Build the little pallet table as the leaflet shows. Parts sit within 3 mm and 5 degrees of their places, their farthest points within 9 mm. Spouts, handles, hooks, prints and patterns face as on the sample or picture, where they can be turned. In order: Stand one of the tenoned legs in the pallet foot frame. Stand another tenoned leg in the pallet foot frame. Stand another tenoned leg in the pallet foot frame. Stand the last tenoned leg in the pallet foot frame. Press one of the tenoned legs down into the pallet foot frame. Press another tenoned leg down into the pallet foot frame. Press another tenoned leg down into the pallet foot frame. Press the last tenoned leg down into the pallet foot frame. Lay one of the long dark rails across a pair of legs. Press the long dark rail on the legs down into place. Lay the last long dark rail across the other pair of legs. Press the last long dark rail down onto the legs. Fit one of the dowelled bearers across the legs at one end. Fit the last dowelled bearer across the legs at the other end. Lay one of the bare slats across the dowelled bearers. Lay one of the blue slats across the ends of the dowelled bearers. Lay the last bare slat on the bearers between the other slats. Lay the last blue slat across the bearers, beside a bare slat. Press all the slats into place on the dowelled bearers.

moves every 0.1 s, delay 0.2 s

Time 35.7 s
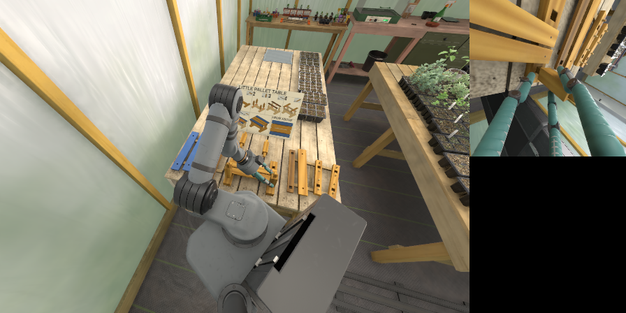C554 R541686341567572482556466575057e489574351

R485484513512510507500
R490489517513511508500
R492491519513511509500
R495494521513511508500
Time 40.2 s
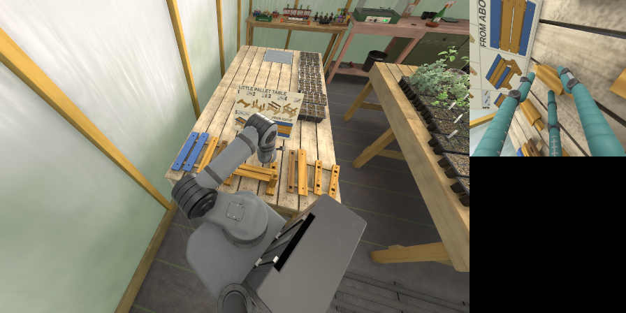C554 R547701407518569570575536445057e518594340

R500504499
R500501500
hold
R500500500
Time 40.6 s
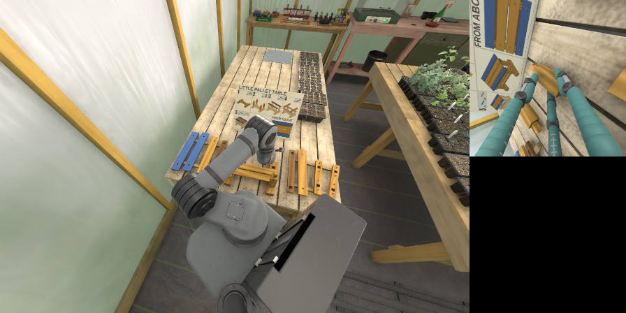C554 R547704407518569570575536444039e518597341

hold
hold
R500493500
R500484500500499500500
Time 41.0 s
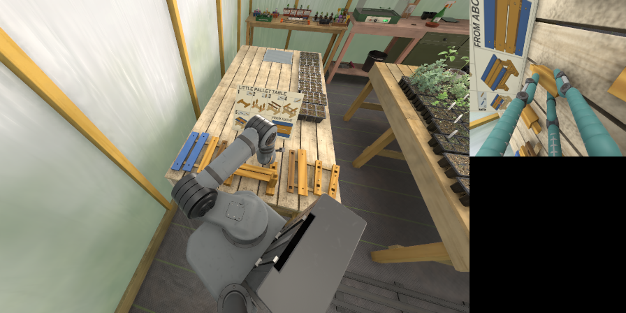C554 R547704407518569570575536444038e518597341

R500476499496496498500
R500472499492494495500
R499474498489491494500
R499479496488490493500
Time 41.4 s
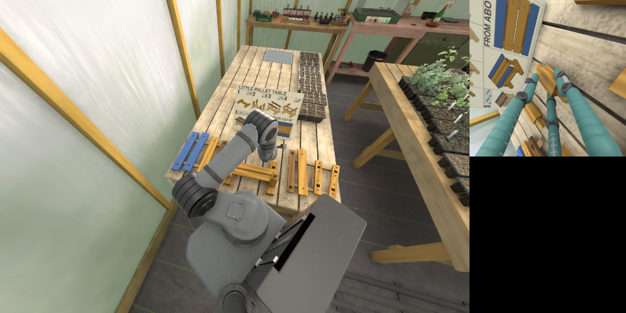C554 R547694407518573566579530446040e516587340

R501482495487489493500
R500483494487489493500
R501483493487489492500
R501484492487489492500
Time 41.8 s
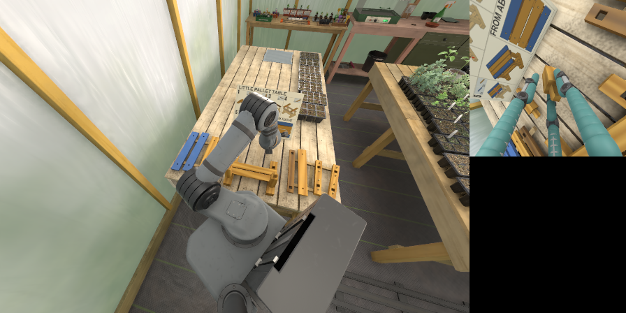C554 R547687405516581556588514454039e514577342

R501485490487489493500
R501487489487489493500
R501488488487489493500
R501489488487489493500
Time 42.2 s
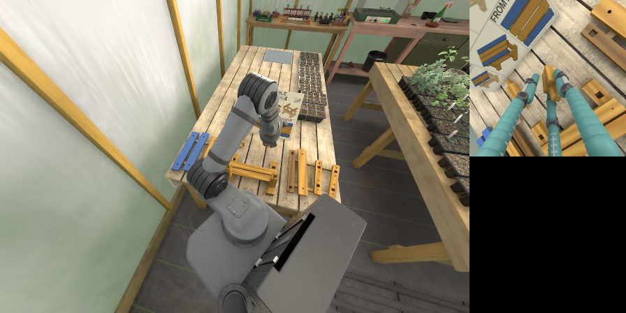C554 R548679400518590540595494470038e513562347

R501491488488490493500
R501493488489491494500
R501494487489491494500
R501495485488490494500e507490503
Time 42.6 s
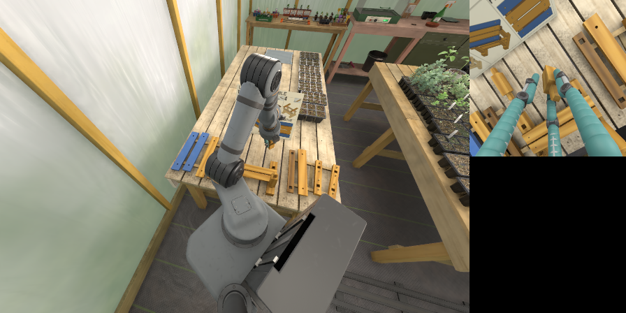C554 R548674395523594526597479487038e515553351

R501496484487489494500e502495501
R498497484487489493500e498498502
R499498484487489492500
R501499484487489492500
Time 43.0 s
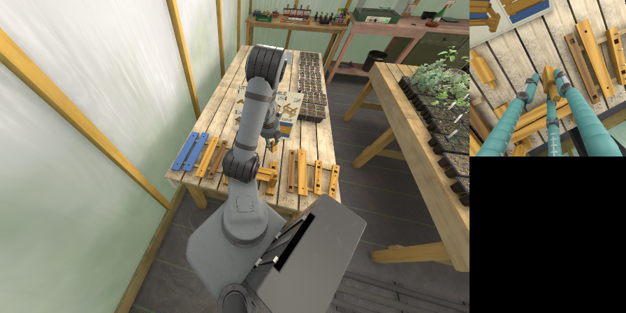C554 R549672388530595513595469507038e516550352

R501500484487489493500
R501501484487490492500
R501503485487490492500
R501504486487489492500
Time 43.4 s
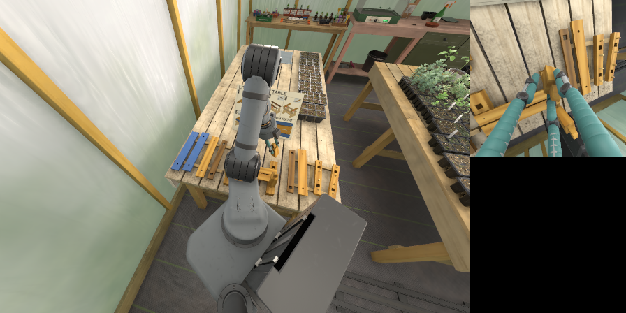C554 R549672381539592500588462529038e513551355

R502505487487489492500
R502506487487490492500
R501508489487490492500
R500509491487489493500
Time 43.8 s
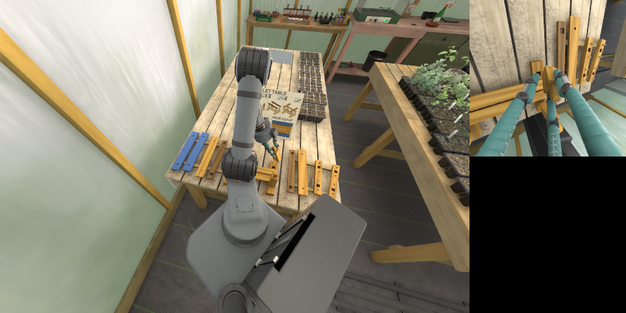C554 R550674375551586490577461550038e509555361

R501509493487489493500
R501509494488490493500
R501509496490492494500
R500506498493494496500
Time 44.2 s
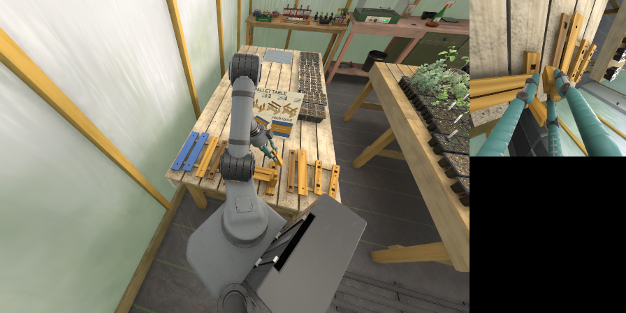C554 R551678372561577483564465569038e504563370

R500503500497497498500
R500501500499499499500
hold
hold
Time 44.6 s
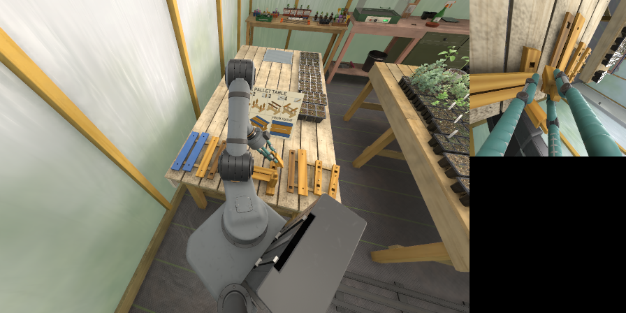C554 R551679371565573481558467575038e501567374

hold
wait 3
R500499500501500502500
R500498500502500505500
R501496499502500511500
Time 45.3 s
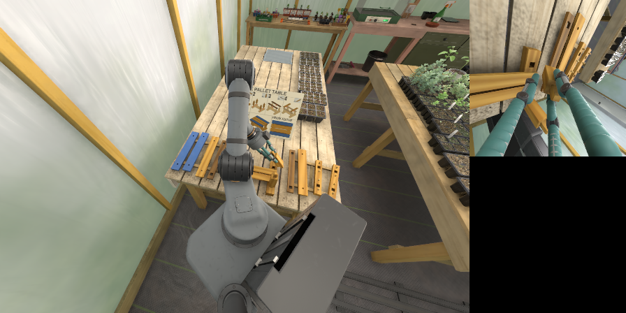C554 R551679371565574482558467574038e502566373

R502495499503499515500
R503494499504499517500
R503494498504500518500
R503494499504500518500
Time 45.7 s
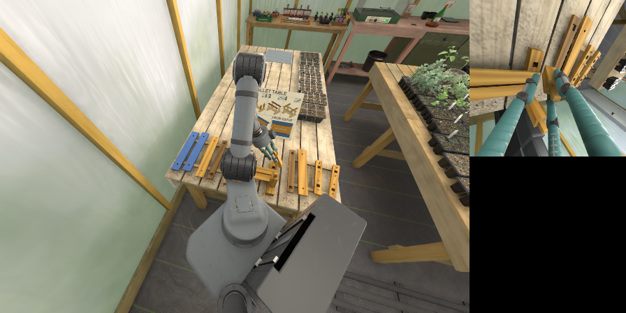C554 R551678371552584485562475574038e508560367

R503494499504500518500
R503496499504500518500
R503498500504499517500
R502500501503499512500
